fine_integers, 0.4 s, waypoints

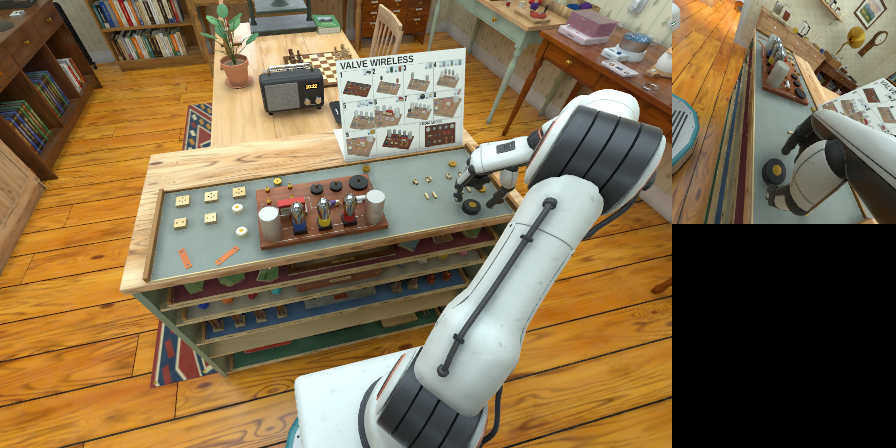R 512 -373 49, 0 0 -100, 50 87 0, 39, tips 21 25 177, 22 108 178, 9 62 105, -14 57 94, -30 55 85. Base. Camera 16 137 673, 62 -14 -77, -23 -97 0
51154,-37315,4885,8129,30335,60,3862,2140,2469,17678,2172,10768,17847,889,6154,10548,-1427,5732,9390,-3000,5544,8497,0,0,0

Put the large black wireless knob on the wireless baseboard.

51217,-37286,2690,7882,30402,26,3871,2143,2465,17704,2169,10784,17849,888,6196,10470,-1437,5772,9303,-2951,5527,8496,13,1,0
